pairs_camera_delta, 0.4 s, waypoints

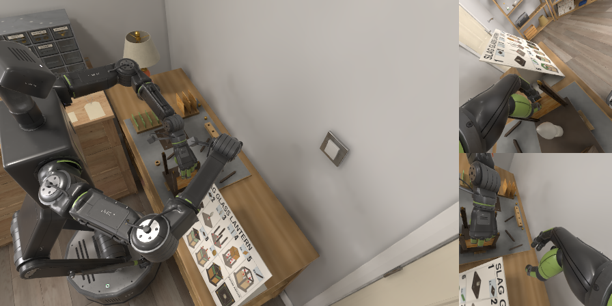R -21 22 988, -9 61 79, 18 -77 62, 41, tips 15 19 124, 24 75 126, 6 75 125, -10 41 66, -22 39 59. L -192 91 1176, -5 67 74, -48 -67 57, 0, tips 15 -41 124, 22 -56 126, 6 -55 125, -10 -40 61, -20 -38 55. Base. Camera 1130, 8 -62 -78

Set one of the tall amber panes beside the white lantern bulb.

R: position x=+0 y=-1 z=-2 rotation rx=+0.1 ry=+0.1 rz=-0.1 grip=+1 thumb thumb_x=+0 thumb_y=+0 thumb_z=+0 index index_x=+0 index_y=+1 index_z=+0 ring ring_x=+0 ring_y=+0 ring_z=+0 little little_x=+1 little_y=+0 little_z=-1 | L: position x=+0 y=+6 z=+7 rotation rx=+0.0 ry=+0.0 rz=-0.2 thumb thumb_x=+1 thumb_y=-9 thumb_z=-3 index index_x=-1 index_y=+4 index_z=-1 middle middle_x=-1 middle_y=+6 middle_z=-3 ring ring_x=+0 ring_y=+0 ring_z=+0 little little_x=+1 little_y=+0 little_z=+0 | base forward=+0 left=+0 turn_left=+0.0
